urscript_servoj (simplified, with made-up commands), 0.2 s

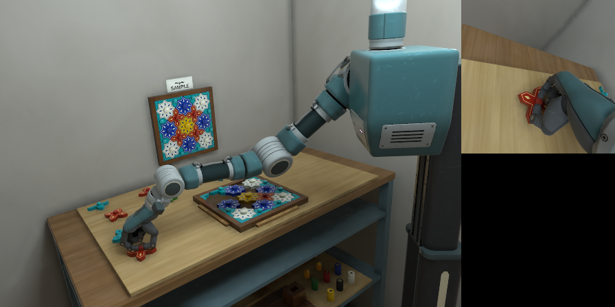R joints 45 2 -41 57 14 -59 26, 688 32 20, -1 0 -100, 98 17 -1, 3, tips 18 33 105, 18 60 107, 7 43 68, -10 40 61, -21 40 56. Torso joints 828. Base. Camera 292 830 580, 14 -93 -33, -99 -12 -8
servoj([0.7831, 0.0316, -0.7118, 0.9980, 0.2400, -1.0382, 0.4522])
rq_move(246)
set_thumb([0.018, 0.033, 0.105])
set_index([0.018, 0.060, 0.107])
set_middle([0.007, 0.043, 0.068])
set_ring([-0.010, 0.040, 0.061])
set_little([-0.021, 0.040, 0.056])
set_torso([0.828])
set_base([0.000, 0.000, 0.0000])

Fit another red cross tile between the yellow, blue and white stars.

servoj([0.7880, 0.0439, -0.7028, 1.0485, 0.2523, -1.0819, 0.4458])
rq_move(255)
set_thumb([0.019, 0.038, 0.103])
set_index([0.019, 0.054, 0.104])
set_middle([0.007, 0.043, 0.065])
set_ring([-0.010, 0.041, 0.058])
set_little([-0.021, 0.040, 0.054])
